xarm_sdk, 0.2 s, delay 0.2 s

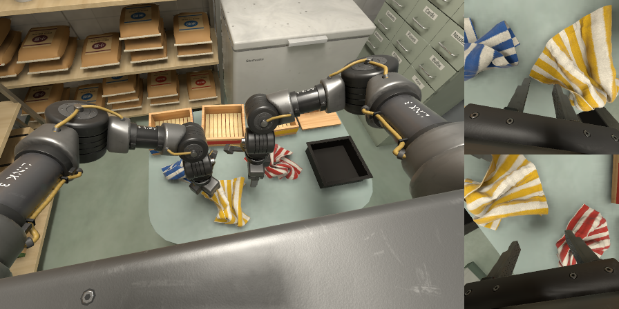R 410 -140 122, 0 0 -100, 98 -17 0, 79. L 395 34 69, 0 0 -100, -74 -67 0, 40. Camera 115 -12 808, 48 -9 -87, -18 -98 0
right.set_servo_cartesian([409.5, -140.2, 122.2, 179.9, 0.1, 80.0])
right.set_gripper_position(610)
left.set_servo_cartesian([394.9, 33.6, 69.3, -179.9, 0.1, -47.7])
left.set_gripper_position(308)

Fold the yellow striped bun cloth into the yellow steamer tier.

right.set_servo_cartesian([409.7, -140.1, 122.1, 179.9, 0.1, 80.0])
left.set_servo_cartesian([395.4, 31.5, 39.3, -179.7, -0.2, -45.3])
